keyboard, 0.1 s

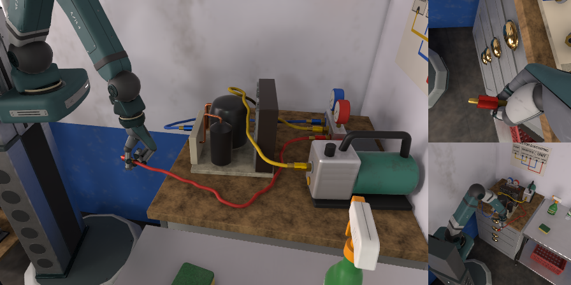R -246 498 676, -51 82 -26, 77 57 28, 0, tips 12 41 123, 18 49 125, 6 46 62. Base. Camera 735, -1 53 85, 100 2 0

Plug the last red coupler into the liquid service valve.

> a2 r1 w2 e4 l1 thumb 0 -1 0 index 0 -2 -1 middle 0 0 1
